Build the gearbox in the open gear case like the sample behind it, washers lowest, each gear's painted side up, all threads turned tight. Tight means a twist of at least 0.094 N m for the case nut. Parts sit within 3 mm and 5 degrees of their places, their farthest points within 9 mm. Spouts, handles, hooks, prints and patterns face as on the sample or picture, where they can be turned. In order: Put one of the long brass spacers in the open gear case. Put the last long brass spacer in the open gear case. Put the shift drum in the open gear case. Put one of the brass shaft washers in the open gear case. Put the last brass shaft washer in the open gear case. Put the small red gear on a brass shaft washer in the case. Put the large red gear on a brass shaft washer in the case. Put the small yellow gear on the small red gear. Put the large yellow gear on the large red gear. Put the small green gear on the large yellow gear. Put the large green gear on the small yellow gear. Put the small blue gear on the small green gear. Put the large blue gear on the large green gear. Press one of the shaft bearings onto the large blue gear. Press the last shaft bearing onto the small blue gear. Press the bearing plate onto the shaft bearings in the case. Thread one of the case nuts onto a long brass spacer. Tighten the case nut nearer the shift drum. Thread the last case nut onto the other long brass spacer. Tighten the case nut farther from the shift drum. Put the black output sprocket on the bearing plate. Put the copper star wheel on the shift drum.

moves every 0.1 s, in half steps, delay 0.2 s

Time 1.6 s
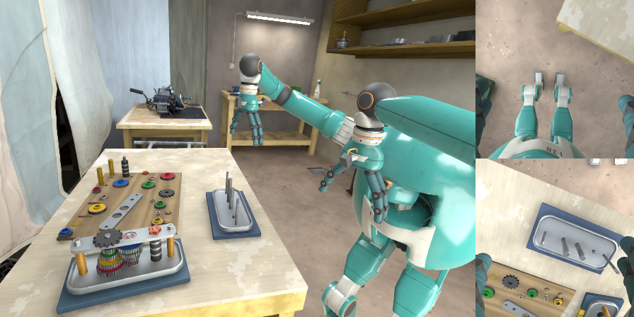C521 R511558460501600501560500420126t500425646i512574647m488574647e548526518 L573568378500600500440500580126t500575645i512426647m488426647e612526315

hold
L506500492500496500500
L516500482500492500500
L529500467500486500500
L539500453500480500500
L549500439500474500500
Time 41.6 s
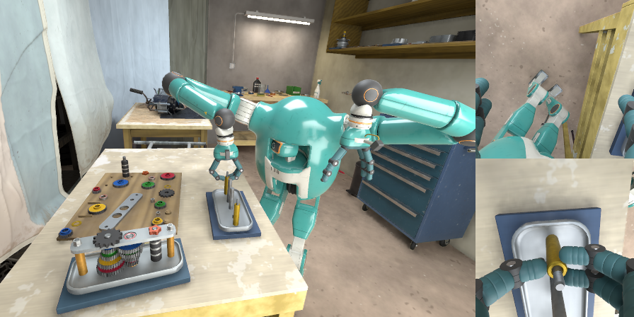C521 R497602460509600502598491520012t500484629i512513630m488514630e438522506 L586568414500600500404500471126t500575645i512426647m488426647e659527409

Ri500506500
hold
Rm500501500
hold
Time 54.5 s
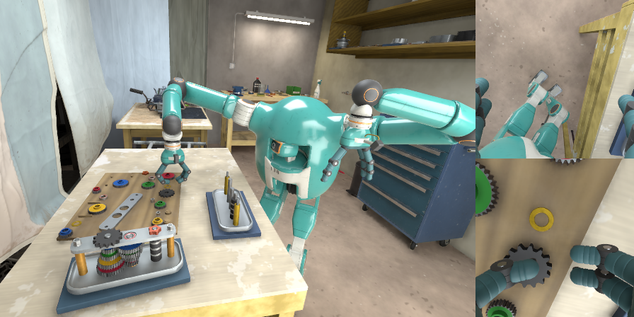C521 R441616472500600500582499557027t500477629i512522631m488522631e434530541 L586568414500600500404500471126t500575645i512426647m488426647e659527409

R486508514500498502500
hold
R500500498
hold
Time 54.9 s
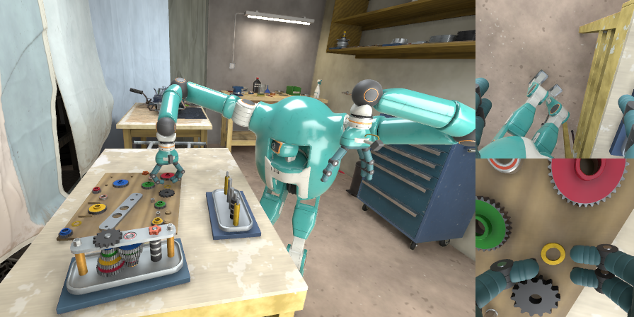C521 R437618475500600500581500559027t500477629i512522631m488522631e435530544 L586568414500600500404500471126t500575645i512426647m488426647e659527409

hold
hold
R498510500
R498520500
R498522500
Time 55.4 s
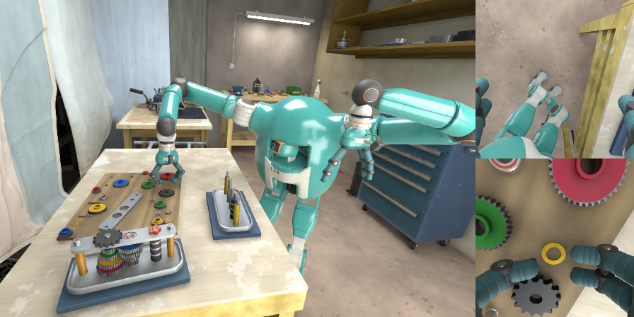C521 R437619475500600500581500559027t500477629i512522631m488522631e435530544 L586568414500600500404500471126t500575645i512426647m488426647e659527409

R500516500
R500510500
hold
R500500500
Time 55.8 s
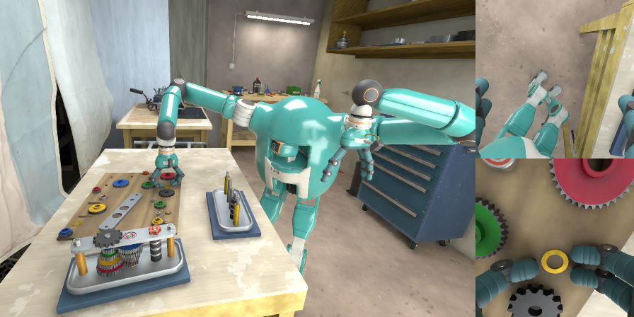C521 R437622475500600500581500559027t500477629i512522631m488522631e434531543 L586568414500600500404500471126t500575645i512426647m488426647e659527409

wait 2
R500502500i500500499
hold
R500502500
R500502500t500501500
hold
R500502500
Rt500504500i500497500m500496500
Rt500505500i500496500m500495500
hold
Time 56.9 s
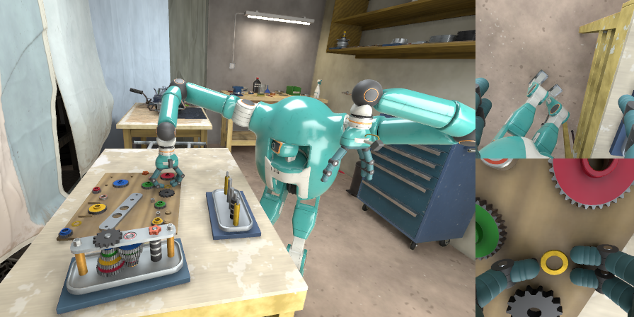C521 R437622475500600500581500559025t500478629i512521630m488521630e434531543 L586568414500600500404500471126t500575645i512426647m488426647e659527409

Rt500503500i500496500m500496500
Rt500500501i500496501m500496501
Rt500499499i500499500m500499500
Rt500501498i500499499m500499499
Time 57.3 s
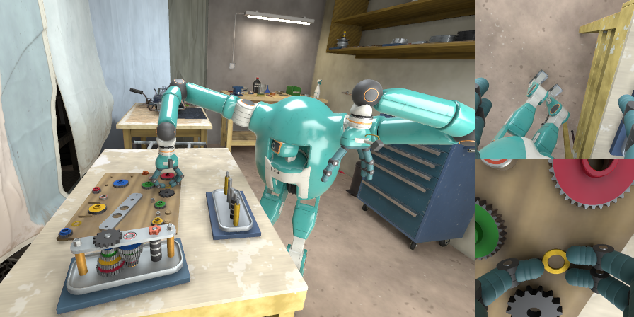C521 R437622475500600500581500559018t500482630i512518631m488517631e434531543 L586568414500600500404500471126t500575645i512426647m488426647e659527409

Rt500502498
Rt500504498i500498499m500498499
Rt500503499
hold
hold
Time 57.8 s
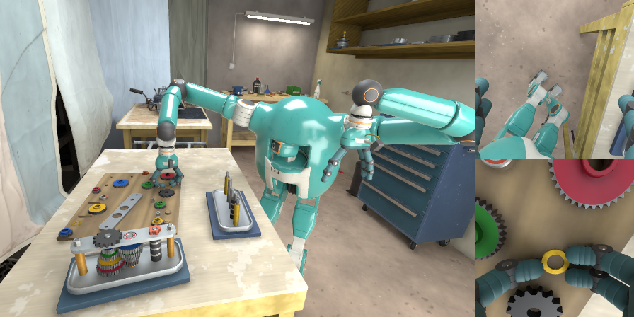C521 R437622475500600500581500559018t500481629i512518630m488516630e434531542 L586568414500600500404500471126t500575645i512426647m488426647e659527409

R500490500
R504476498
R514460492500502500500
R526448483500504500500
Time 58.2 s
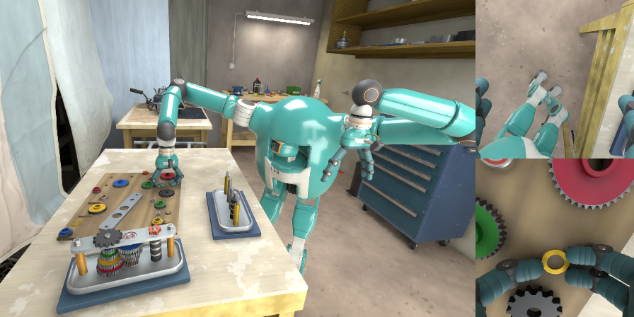C521 R437620475500600500581500559018t500481629i512518630m488516630e435531543 L586568414500600500404500471126t500575645i512426647m488426647e659527409

R549446471500508500500
R569450458500514498500
R581460450500516498500
R587466448500516500500
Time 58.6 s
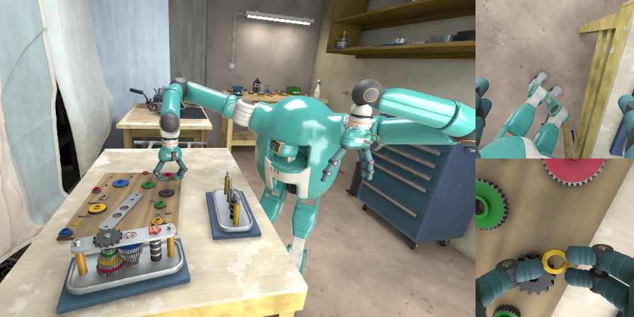C521 R445610470500600500584500555018t500481629i512518630m488516630e434529540 L586568414500600500404500471126t500575645i512426647m488426647e659527409

R589468446500516500500e498486422
R589468446500516500500e504482414
R587468446500516498500e510482412
R587468448500516498500
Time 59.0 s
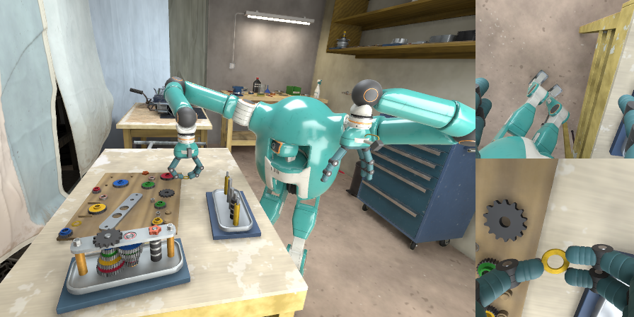C521 R463603459500600500590500544018t500481629i512518630m488516630e434527523 L586568414500600500404500471126t500575645i512426647m488426647e659527409

R587466448500518498500
R589468446500516500500
R589470446500516500500e538478407
R585474448500516498500e542480415
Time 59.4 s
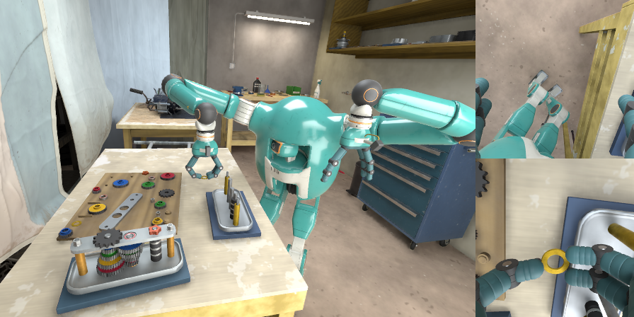C521 R482596447500600500594500533018t500481629i512518630m488516630e438523503 L586568414500600500404500471126t500575645i512426647m488426647e659527409

R575486454498514498500e542484427
R563504463498512500500
R539518477500508500500
R518526488
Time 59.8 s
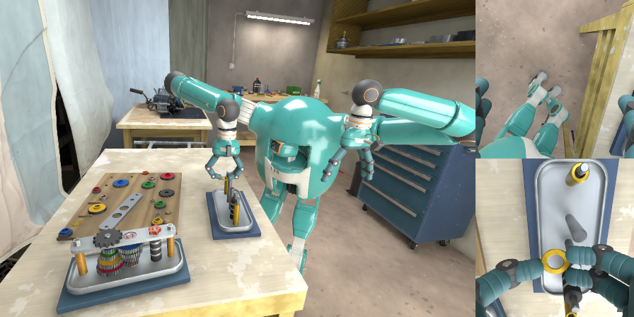C521 R499592437500600500597500523018t500481629i512518630m488516630e447520486 L586568414500600500404500471126t500575645i512426647m488426647e659527409

R504518496
R500508500
R500502500498500500500
R500500500
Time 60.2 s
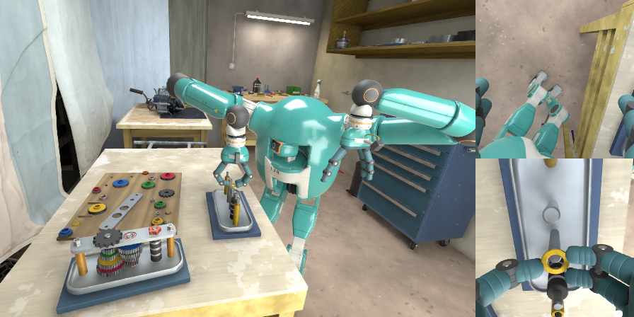C521 R503595434500600501598500520018t500481629i512518630m488516630e448522483 L586568414500600500404500471126t500575645i512426647m488426647e659527409

hold
hold
R498502500504500498500
R498506500506500498500
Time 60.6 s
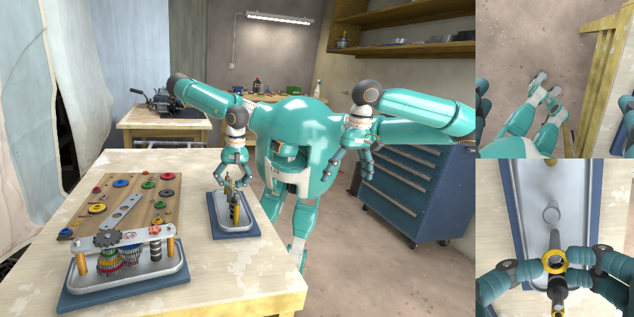C521 R503596434500600500598500520018t500481629i512518630m488516630e448522483 L586568414500600500404500471126t500575645i512426647m488426647e659527409

R500510500504500500500
R500512500
R500518500
R500524500
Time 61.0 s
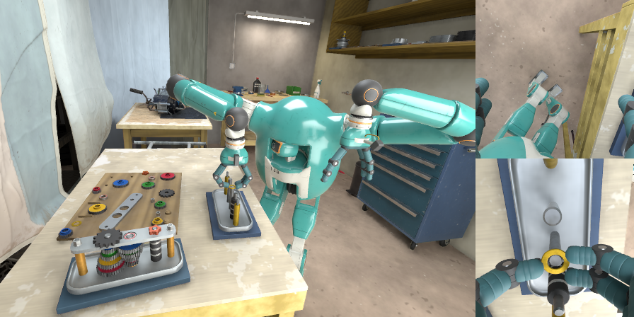C521 R503597434500600503598499520018t500481629i512518630m488516630e449523482 L586568414500600500404500471126t500575645i512426647m488426647e659527409

R500532500t500502500i500497499
R500538500
R500544500
R500546500m500498500e502516490
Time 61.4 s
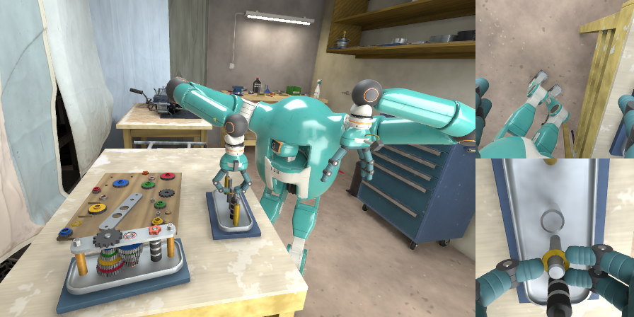C521 R503604434500600503598499520017t500482630i512517630m488515630e448526481 L586568414500600500404500471126t500575645i512426647m488426647e659527409

R500542500
R500534500
R500526500
R500518500
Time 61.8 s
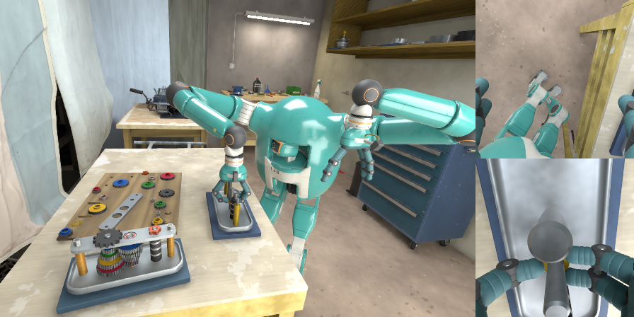C521 R503613434500600503598499520017t500481630i512517630m488515630e449530479 L586568414500600500404500471126t500575645i512426647m488426647e659527409

hold
R500502500t500504498i500497499m500498499
hold
hold
